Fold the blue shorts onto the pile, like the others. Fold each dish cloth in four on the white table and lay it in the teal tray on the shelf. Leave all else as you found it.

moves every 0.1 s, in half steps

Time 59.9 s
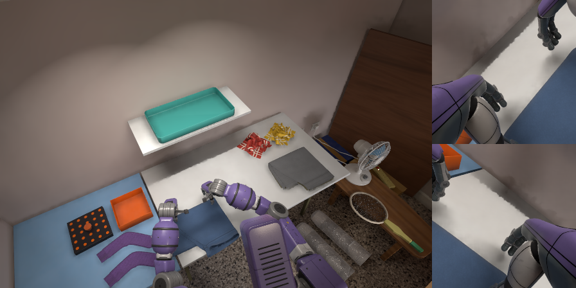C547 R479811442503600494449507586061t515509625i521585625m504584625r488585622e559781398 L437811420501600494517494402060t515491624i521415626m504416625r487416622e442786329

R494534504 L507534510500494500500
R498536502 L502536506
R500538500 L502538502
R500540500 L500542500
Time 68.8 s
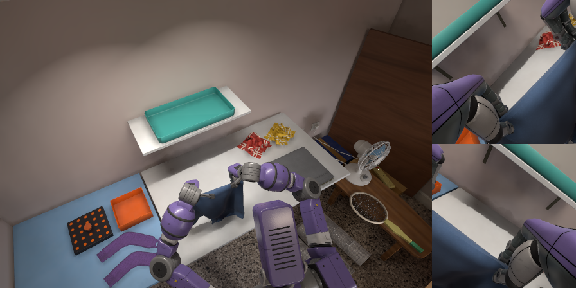C547 R515757431500600500457500590004t515529625i521548625m503548626r487547622e591746410 L471757413500600500511500401002t517464624i521446626m505449627r487452622e444759342

B525464464
B526462463
B527460461
B527461461
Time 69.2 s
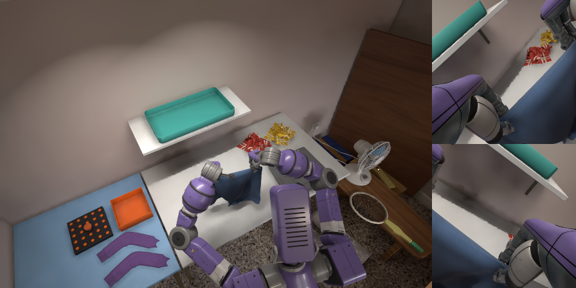C547 R537757449500600500466500594004t515529625i521548625m503548626r487547622e614746423 L492757435500600500502500400002t517464624i521446626m504449627r487452622e460759370

B527461461
B526462463
B525464465
B523467467
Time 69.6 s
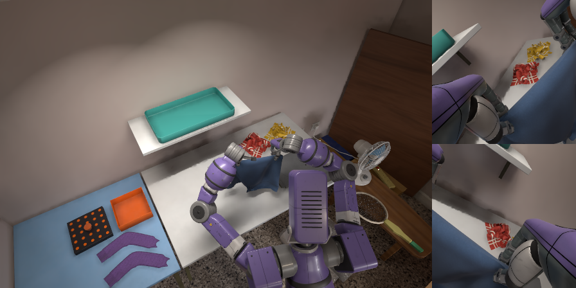C547 R569757469500600500478500598004t515529625i521548625m503548626r487547622e639746432 L522757461500600500490500401002t517464624i521446626m505449627r487452622e480759397

B521470470
B519474473
B516478478
B512483483
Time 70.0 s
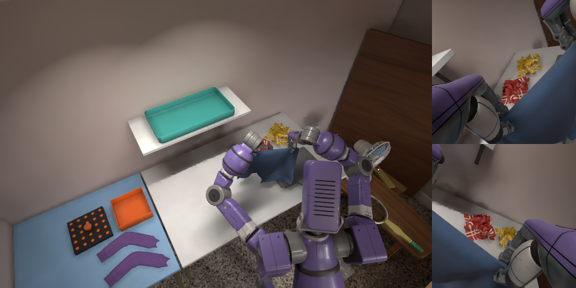C547 R590757480500600500486500599004t515529625i521548625m503548626r487547622e656746438 L543757475500600500482500402001t517464624i521446626m505449627r487453622e496759415

B508488488
B504494494
hold
hold
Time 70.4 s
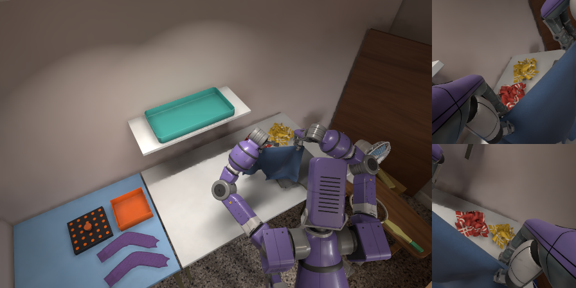C547 R596757483500600500488500599004t515529625i521548625m503548626r487547622e662746439 L549757479500600500479500402001t517464624i521446626m505449627r487453622e501759420

hold
hold
hold
R500500500 L500500500
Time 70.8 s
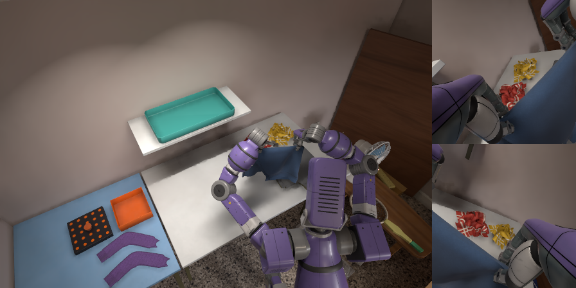C547 R596757482500600500488500599004t515529625i521548625m503548626r487547622e662746439 L549757479500600500480500402001t517464624i521446626m505449627r487453622e500759420

R508498499498498500500 L510498497498498500500
R528496502496496498500e506502502 L530496496496496498500e510480503
R546494503496494498500e531504492 L546492493496494498500e514466505
R552494502496492498500 L551492490496492498500e520462505
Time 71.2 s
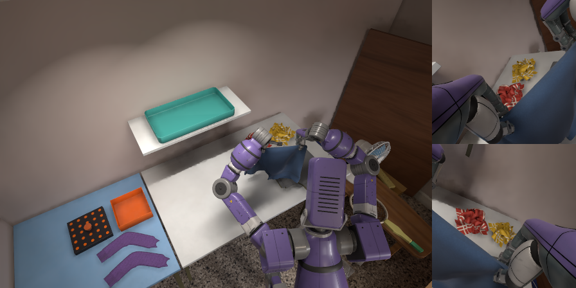C547 R599756483501600498486502599004t515529625i521548625m503548626r487547622e665747438 L552756478501600498481498402001t517464624i521446626m505449627r487453622e502755421

R552492502494490498500 L551494490494492498500e525466506
R550494502494492498500 L549494490494492496500
R550496502494492496500 L549494490494492496500
R548494501494492496500 L551494488494492496500e529472508
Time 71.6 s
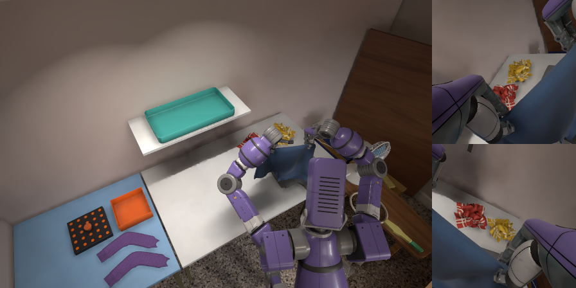C547 R611755483502600494479506598004t515529625i521548625m503548626r487547622e672748436 L565755476503600494488494401001t517464624i521446626m505449627r487453622e508750423

R548496501494492496500 L549496486494492498500e526470504
R548496499494492498500 L549496484494490498500e530472506
R548498499494492498500 L549498486494492496500
R548498499494492496500 L549496486494492496500
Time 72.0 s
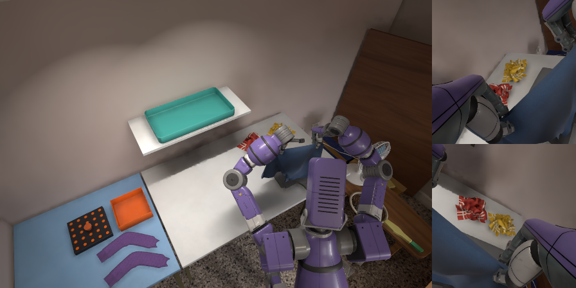C547 R621755483504599490473511596004t515529625i521548625m503548626r487547622e677749434 L575755473505599490494490401001t517464624i521446626m505449627r487453622e514744424

R546498499494492496500e527490482 L547498485494492496500
R544498499494492498500e527484480 L547498483494492498500
R546498497494492498500 L547498483494492498500
R546500497492490497500 L549498484492490497500
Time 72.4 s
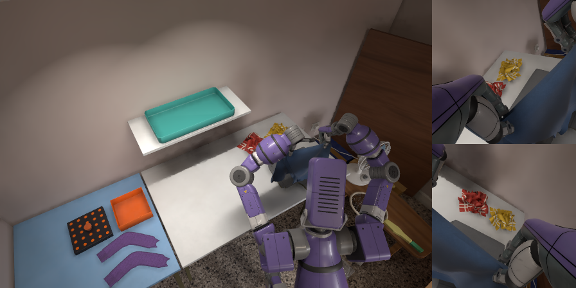C547 R631754482507599486468516593004t515529625i521548625m503548626r487547622e683748430 L585755469507599486500486401001t517464624i521446626m505449627r487453622e522742427

R544500497490492497500 L547500485492492497500
R542502497490492497500 L547502483490492497500e534476500
R542502495490492497500 L545502481490492497500e532470496
R544504493490492497500 L547502479490492497500e534476498
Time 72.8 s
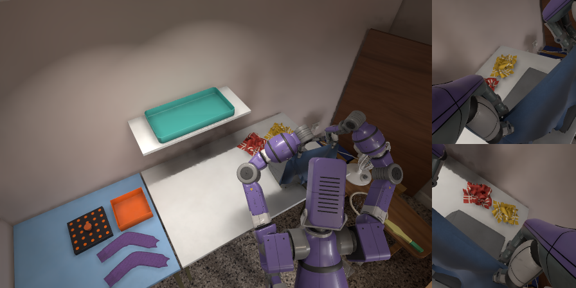C547 R640755481510597479463523590004t515529625i521548625m503547626r487547622e686748429 L595755466510597480505479402001t517464624i521446626m505449627r487453622e529738427

R544504495490492497500 L547504479490492497500e534478498
R542506495490492497500 L545506481490492497500e534478496
R542506493490490497500e513490487 L545506479490492497500
R540508493490490497500e515490485 L544508477490492497500
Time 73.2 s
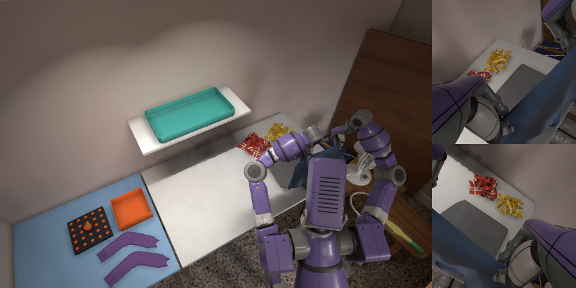C547 R649756480514595473458530585004t516529625i521548625m503547626r487547622e688748427 L605756461513595473511472405001t517464624i521446626m505449627r487453622e537735427

R540506493490492499500e513494487 L544506477490492497500
R539508491488492497500 L544508475488492497500
R534508494490494497500 L537508479490492499500
R518504497
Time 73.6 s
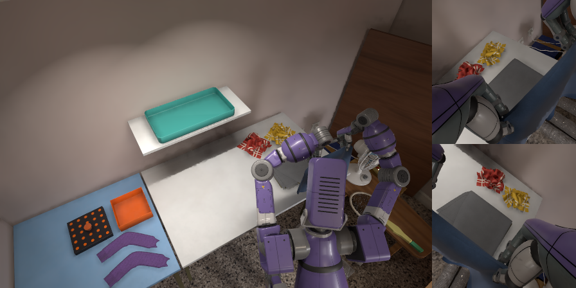C547 R656757478516593467454536581004t516529625i521548625m503547626r487547622e691748425 L614758457516593468515465407001t517464624i521446626m505449627r487453622e544734427

hold
hold
hold
hold
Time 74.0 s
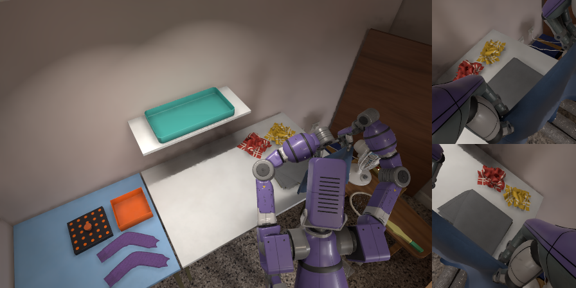C547 R657758478517593466453538580004t516529625i521548625m503547626r487547622e691748425 L615758456517593467516464408001t517464624i521446626m505449627r487453622e545734427

hold
hold
hold
hold
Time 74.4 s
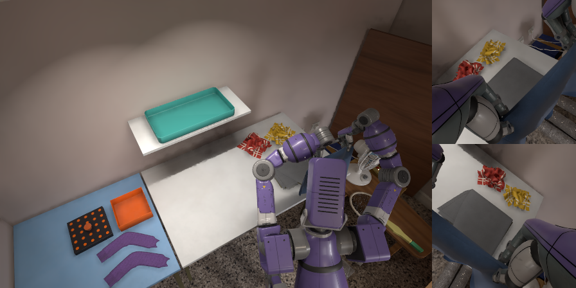C547 R657758478517593466453538580004t516529625i521548625m503547626r487547622e691748425 L615758456517593467516464408001t517464624i521446626m505449627r487453622e545734427

hold
hold
hold
hold
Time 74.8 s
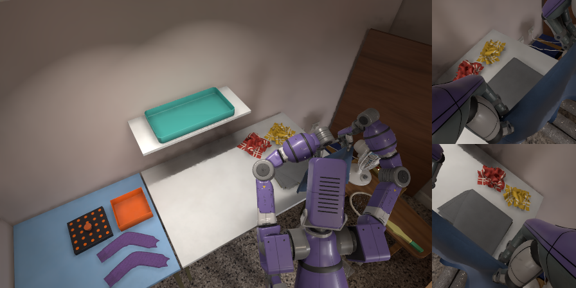C547 R657758478517593466453538580004t516529625i521548625m503547626r487547622e691748425 L615758456517593467516464408001t517464624i521446626m505449627r487453622e545734427

hold
hold
hold
hold
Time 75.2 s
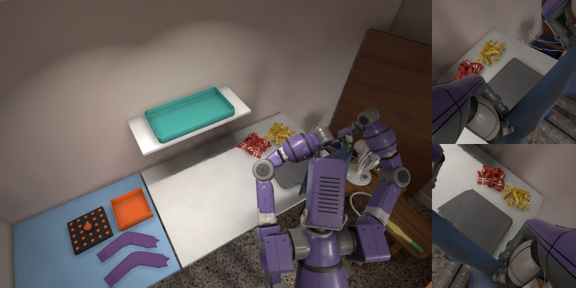C547 R657758478517593466453538580004t516529625i521548625m503547626r487547622e691748425 L615758456517593467516464408001t517464624i521446626m505449627r487453622e545734427

hold
hold
hold
hold
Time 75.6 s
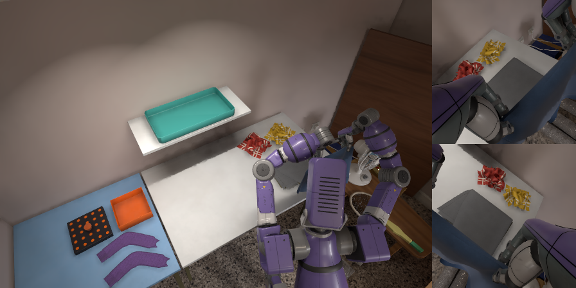C547 R657758478517593466453538580004t516529625i521548625m503547626r487547622e691748425 L615758456517593467516464408001t517464624i521446626m505449627r487453622e545734427

hold
hold
hold
hold
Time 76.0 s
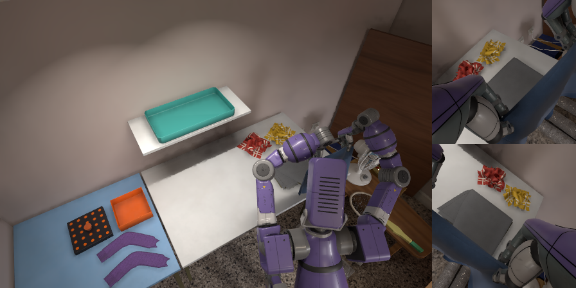C547 R657758478517593466453538580004t516529625i521548625m503547626r487547622e691748425 L615758456517593467516464408001t517464624i521446626m505449627r487453622e545734427

hold
hold
hold
hold
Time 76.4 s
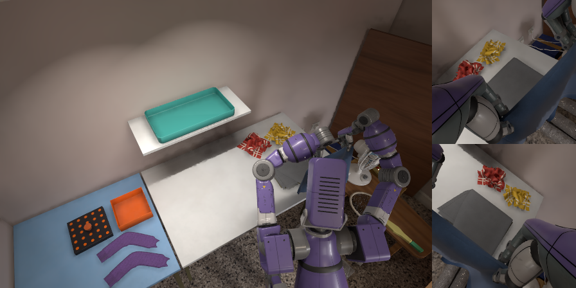C547 R657758478517593466453538580004t516529625i521548625m503547626r487547622e691748425 L615758456517593467516464408001t517464624i521446626m505449627r487453622e545734427

hold
hold
hold
hold
